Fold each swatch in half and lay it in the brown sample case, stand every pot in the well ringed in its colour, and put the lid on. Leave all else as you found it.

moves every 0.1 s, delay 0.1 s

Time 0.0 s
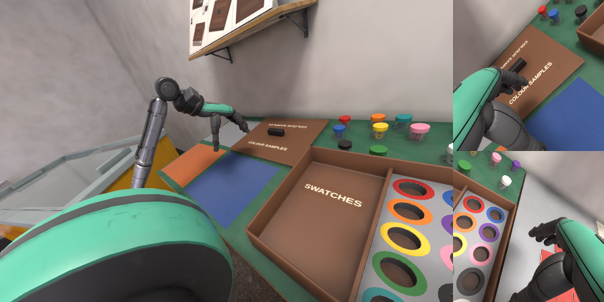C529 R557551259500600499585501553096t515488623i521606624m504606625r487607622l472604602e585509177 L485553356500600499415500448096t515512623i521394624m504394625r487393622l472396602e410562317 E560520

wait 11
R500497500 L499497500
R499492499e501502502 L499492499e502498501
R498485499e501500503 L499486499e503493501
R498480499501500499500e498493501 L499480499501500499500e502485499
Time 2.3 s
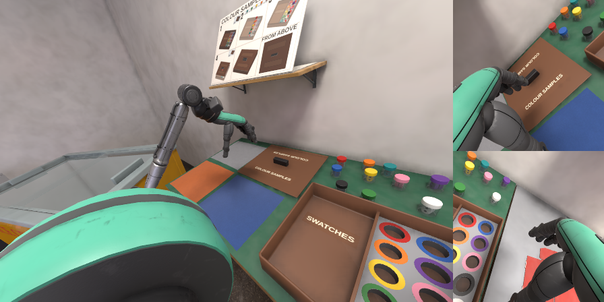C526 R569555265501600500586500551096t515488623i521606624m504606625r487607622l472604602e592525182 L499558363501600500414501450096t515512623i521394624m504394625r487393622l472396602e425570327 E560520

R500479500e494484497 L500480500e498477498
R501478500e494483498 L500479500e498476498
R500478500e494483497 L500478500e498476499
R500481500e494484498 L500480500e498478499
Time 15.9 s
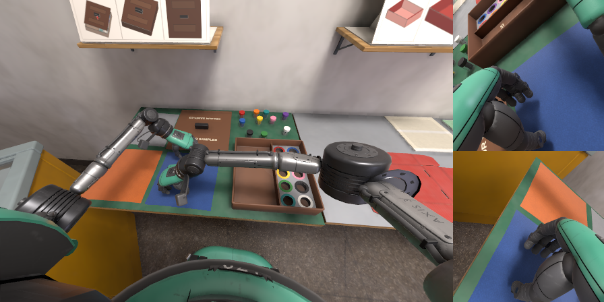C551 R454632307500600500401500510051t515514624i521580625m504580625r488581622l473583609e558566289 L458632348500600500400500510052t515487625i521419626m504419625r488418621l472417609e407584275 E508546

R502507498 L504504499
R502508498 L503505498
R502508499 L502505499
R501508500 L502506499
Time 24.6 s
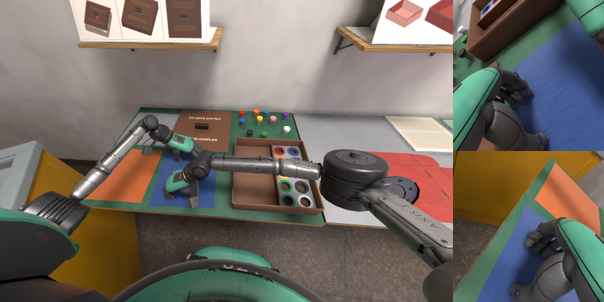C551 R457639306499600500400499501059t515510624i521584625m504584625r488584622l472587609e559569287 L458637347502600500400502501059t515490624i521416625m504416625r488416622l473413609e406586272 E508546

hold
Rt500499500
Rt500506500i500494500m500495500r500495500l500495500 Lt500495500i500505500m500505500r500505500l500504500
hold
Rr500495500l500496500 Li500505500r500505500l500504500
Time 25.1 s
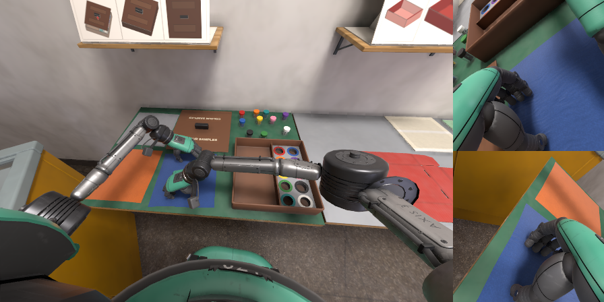C551 R457639306500600500400500501058t515510624i521583625m504583625r488584622l472585609e559569287 L458637348502600500400502501059t515491624i521417625m504416625r488416622l473414610e406586272 E508546

Ri500496500m500495500r500495500l500496500 Lt500495500i500505500m500505500r500505500l499503500
Ri500496500r500495500l500496500 Li500505500m500505500r500505500l500503500
Rt500501500i500496500m500495500r500495500l500496500 Lt500495500i500505500m500505500r500505500l500503500
Ri500496500m500495500r500495500l500496500 Li500504500m500505500r500505500l500503500
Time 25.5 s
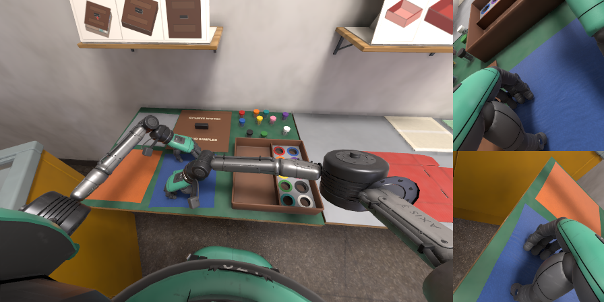C551 R457639306500600500400500501050t515511624i521576625m504578625r488577622l472579609e559569288 L458637348501600500400501501052t515489624i521424625m504421625r488424622l472419610e406586273 E508546

Ri500496500r500495500l500496500 Lt500495500i500504500m500505500r500505500l500503500
Ri500496500m500495500r500495500l500496500 Lt500494500i500504500m500505500r500505500l500503500
Ri500497500m500495500r500495500l500495500 Li500504500m500505500r500505500l500503500
Ri500496500m500495500r500495500l500495500 Lt500494500i500504500m500505500r500505500l500504500
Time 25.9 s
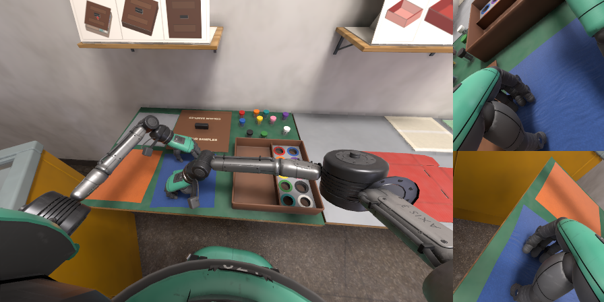C551 R457639306500600500400500501047t515510624i521571625m504574625r488570622l472574609e559569287 L458637348501600500400501501046t515488625i521428625m504426625r488430622l473423610e406586273 E508546

Rm500495500r500495500l500495500 Lt500493500i500505500m500505500r500505500
Ri500497500m500495500r500495500l500495500 Li500505500m500505500r500505500l500504500
Ri500497500m500495499r500495500l500494500 Lt500493500i500506500m500505500r500505500l500504500
Ri500497500m500494499r500495500l501494500 Lt500493500i500507500m500505500r500505500l500504500
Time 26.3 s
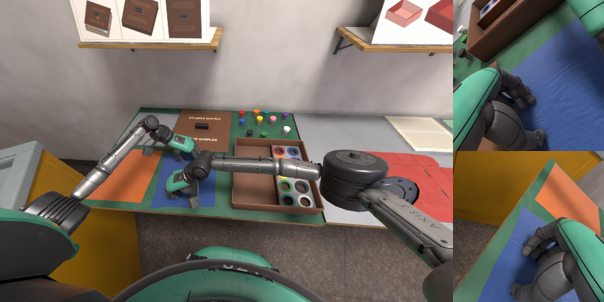C551 R456639306499600500400499501042t515511624i521567625m504571626r488564622l472568609e559569287 L458637348502600500400502501038t515484625i521431626m504432625r488436622l473427610e406586273 E508546

Ri500497500r500495500l501494500 Lt500493500i500508500m500505500r500505500l500505500
Ri500497500m500496500r500495500l500494500 Lt500493500i500502499m500505500r500505500l500505500
Ri500497500m500496500r500495500l500494500 Lt500493500m500505500r500505500l500506500
Ri500496500r500495500l500494500 Lt500492500m500505500r500505500l500506500
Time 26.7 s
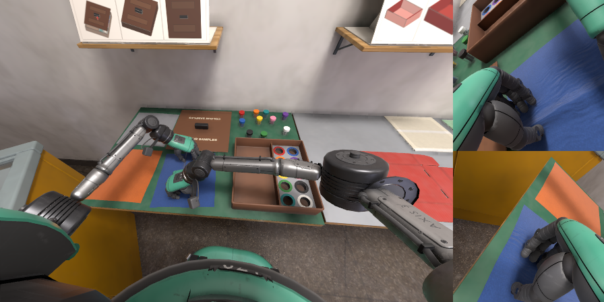C551 R457639306499600500400499501036t515513624i521564625m504565625r488558622l473560609e559569287 L458636348502600500400502501027t515477625i521433627m504438625r488442622l472433610e406586273 E508546

Ri500496500m500496500r500495500l500494500 Lt500492500m500505500r500505500l500506500
Ri500496500m500496500r500495500l500494500 Lt500492499m500505500r500505500l500506500
Ri500495500m500496500r500495500l500494500 Lt500490499m500505500r500505500l500506500
Ri500494500m500496500r500495500 Lt500495499m500506500r500505500l500506500
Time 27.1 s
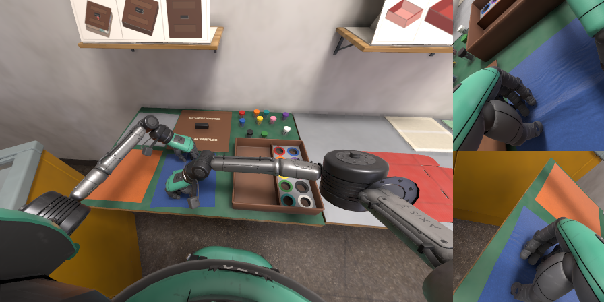C551 R457639306499600500400499501033t515512624i521561626m504560625r488552622l472553610e559569288 L458636348501600500400501501019t515473626i521434625m504444626r488448622l472441610e406586273 E508546

Ri500493499m500496500 Lt500495499m500506500l500506500
Ri500498499m500496500 Lm500506500l500506500
Ri500499499m500496500 Lt501484496i500504499m500502498r500494500l500499499
Rm500496500 Lt503468489i500513496m501505496r500494500
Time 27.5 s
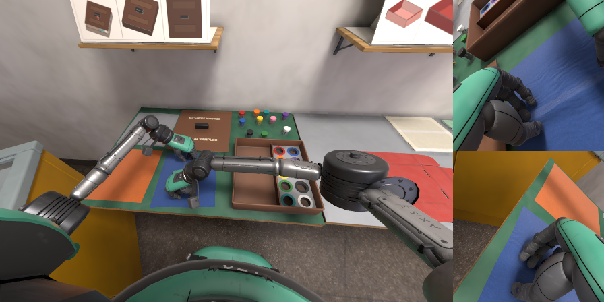C551 R456639306499600500400499501029t515512624i521558626m504555625r488547622l472549610e559569287 L458637348501600500400501501015t515472625i521434625m504451626r488453622l472448610e406586273 E508546

Rm500496500 Lt506457479i499521493m501508494
Rm500496500 Lt505464478i499519492m501510494
Rm500496500 Lt504469480r500501500
Rt501517499i500494498m500499499r500502500l500502500 Li499518492m501511494l500501500
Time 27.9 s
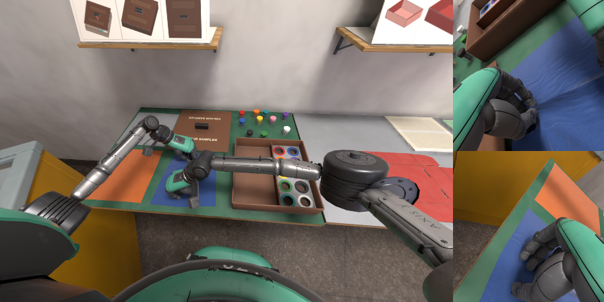C551 R456639306499600500400499501027t515512624i521559626m504550625r488547622l472548610e559569287 L458637348502600500400502501000t517454621i521440624m504451624r488447622l472446609e406586272 E508546

Rt502535493i499485495m500496497 Lt504469481
Rt500511500i500494500m500498500r499500500l500500499 Li499519492m500512494r500501500
Rt500499501r500499500l500499500 Ll500501500
Ri501501502
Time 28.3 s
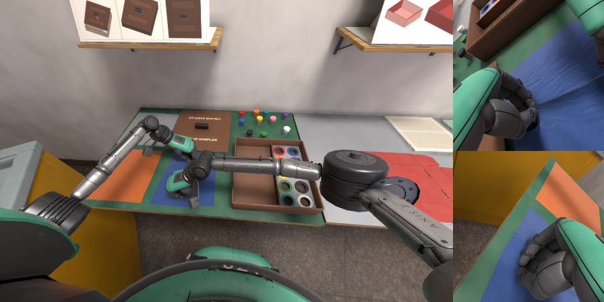C551 R457640306499600500400499501000t515534622i521549624m504546624r487548622l472549609e559569287 L458637348502600500400502501000t517453621i521440624m505452624r488449622l472447609e406586272 E508546

Ri500498500 Lt504469480i499520492m501512494r500501500l500501500
Ri500497500
Rt500504500 Ll501501500
Rt502521494i499492496m500496498 Li501522491r500501500
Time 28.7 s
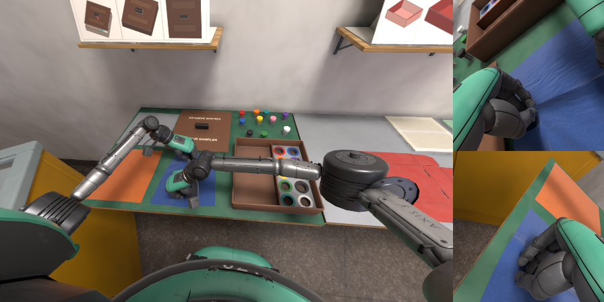C551 R457639306499600500400499501004t515528624i521549625m504546625r488547622l472549610e559569287 L458637348502600500400502501000t517452621i518439624m504453625r488450622l472447609e406586272 E508546

Rt504536485i498483491m501491495 Li502522491m501511494
Rt505540479i498481489m501489494 Ll500501500
Rm501492495
Rt506532482i498480489 Lt502472482
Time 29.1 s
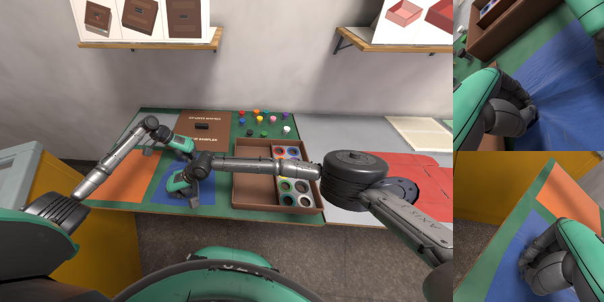C551 R457639306500600500400500501000t514541621i521547624m504543624r488547622l472549610e559569287 L458637348502600500400502501000t520450620i519439625m505459622r488450622l473449609e406586272 E508546

Rt506532482i497478488
Rm501491494
hold
Rt506532481i497477487 Lt501472481
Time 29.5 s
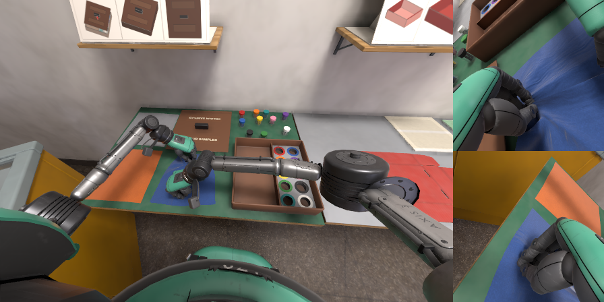C551 R457639306499600500400499501000t514543621i521547624m505544624r488547622l472549610e559569287 L458637348502600500400502501000t520449620i519439625m505461621r488451622l473449609e406586272 E508546

Ri496477487
R500500500 L500500500
hold
Rt507532481
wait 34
R500498500
R500496501 L500499500
R500494501 L500498500
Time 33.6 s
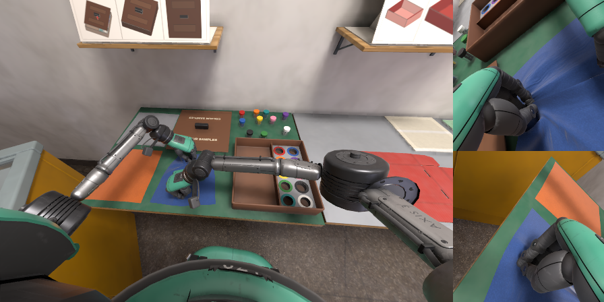C551 R457639306500600500400500501000t514543621i522547625m504543624r488547622l472549610e559569287 L458637348502600500400502501000t520449620i519439625m505461621r488451622l473449609e407586272 E508546

R500493501 L500498500
R500493501 L500498500r500501500
R500494502t506531482m502492494 L500497500
Rt504523488i498486492m501497497r499503500l500503500 L500497500
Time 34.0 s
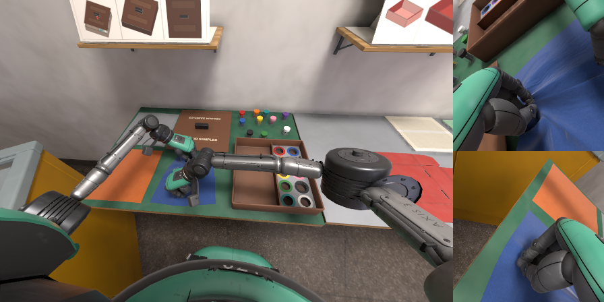C551 R457637307500600500400500501000t514544621i522547625m504543624r488547622l472549610e560568288 L458636348502600500400502501000t520449620i519439625m505461620r488451622l473449609e406586272 E508546

Rt501508497i500498498m500504500r499505500l500505500 L500497500
Rt500490502i502513502m499514502r500510500l499512501 L500498500
Rt500492502i502508501m499510502r500506500l500505500 L500497500
Rt499487502i500511501m499510501r500509500l500509500 L500497500
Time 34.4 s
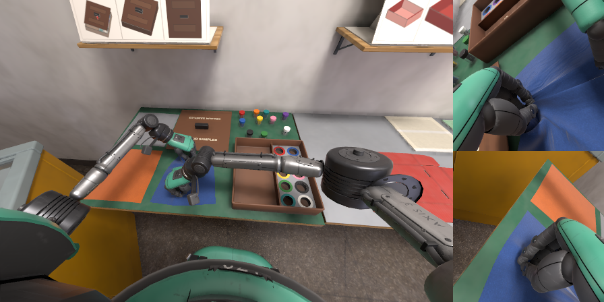C551 R457636307500600500400500501000t514544621i522552625m504549624r487552622l472555610e560568288 L458635348502600500400502501000t520449620i519439625m505462620r488452622l473449609e406586273 E508546

Rt500494501i499504500m500505500r500504500l501504499 L500497500
Rt500492501i499508500m501509500r500509500l500509500 L500497500
Rt501497501i499503500m501505500r500504500l500504500 L500497500
Rt501493501i500507500m501508500r500508500l500508500 L500497500
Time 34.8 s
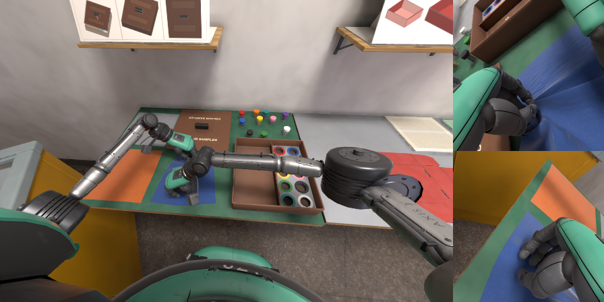C551 R457636307500600500400500501017t514531623i522563626m503562625r487562622l472565610e560568288 L458634348502600500400502501000t520449620i519439625m505462620r488452622l473449609e406586273 E508546

Rt501497500i500502499m500503500r500503500l500503500 L500497500
Rt500493500i500507499m500507500r500507500l500507500 L500497500
Rt500499501i499501500m500501500r500502500l500502500
Rt500494501i499506500m500506500r500507500l500506500 L500498499
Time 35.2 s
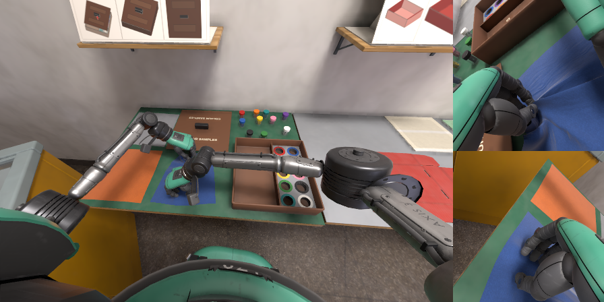C551 R457636307500600500400500501029t515525624i522569625m504569625r487569622l472571610e560568288 L458633348502600500400502501000t520449620i519439625m505462620r488452622l473449609e406585273 E508546

Rt501497500i500502500m500503500r500503500l500503500 L500497499
Rt501492500i500508500m500508500r500508500l500508500
Rt500499500i500501500m500501500r500501500l501501500 L500498500
Rt500495500i500505500m500505500r500505500l501505499
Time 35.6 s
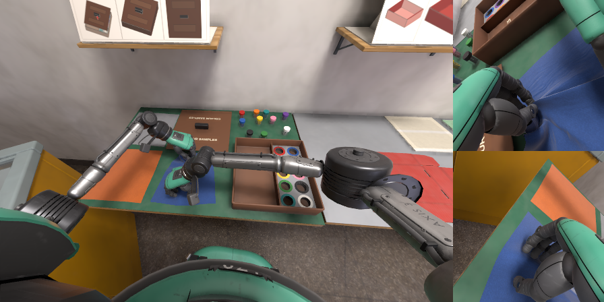C551 R457636307500600500400500501038t515520624i521573625m504573625r487574622l472576610e560568288 L458632348502600500400502501000t520449620i519439625m505462620r488452622l473449609e405585273 E508546

Rt500491500i500509500m500509500r500509500l501506500 L500498500
L500499500
Rl500504500
Rl500503500
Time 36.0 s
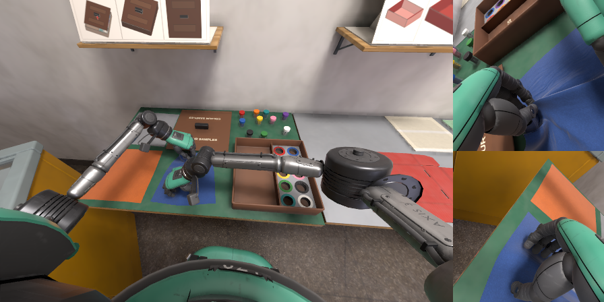C551 R457636307500600500400500501055t515512625i521582626m504582625r487583622l473583610e560568288 L458632348502600500400502501000t520449620i519439625m505462620r488452622l473449609e405585273 E508546

hold
hold
R501501500
R501504500
R502507500
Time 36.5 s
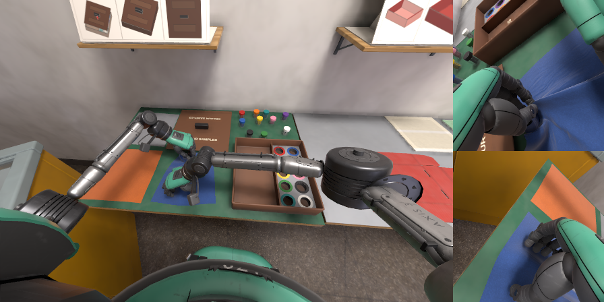C551 R457636307500600500400500501059t515510625i521584626m504584625r487585622l473586610e560568288 L458632348502600500400502501000t520449620i519439625m505462620r488452622l473449609e405585273 E508546

R501507500
R501506501
R501505501
R501503500
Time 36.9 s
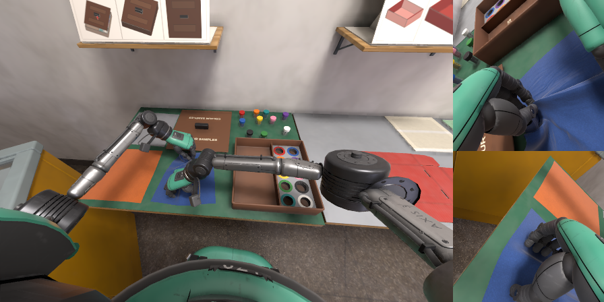C551 R457639307500600500400500501059t515509625i521584626m504584625r487585622l473586610e559569287 L458632348502600500400502501000t520449620i519439625m505462620r488452622l473449609e405585273 E508546

hold
Rt500503500i500497500m500497500r500497500l500499500
Rt500505500i500495500m500495500r500495500l500496500
hold
Ri500495500m500495500r500495500l500497499
